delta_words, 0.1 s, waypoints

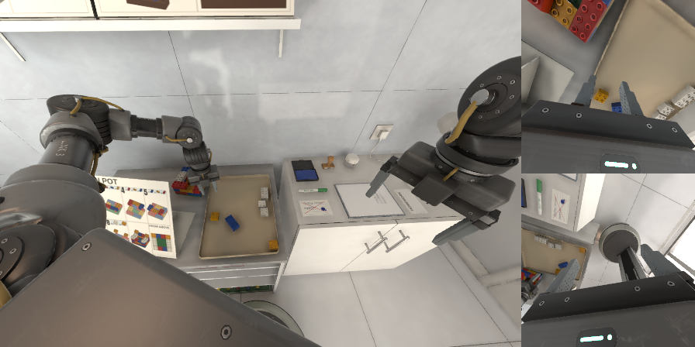R 263 282 167, 0 100 0, 60 0 -80, 110. L -219 590 456, 0 100 1, 96 0 30, 42. Base. Camera 686, 0 73 68, 100 0 0

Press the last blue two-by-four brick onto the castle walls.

R right 1 near 1 tipaway 0 L right 74 down 12 near 80 ccw 16 B500500500
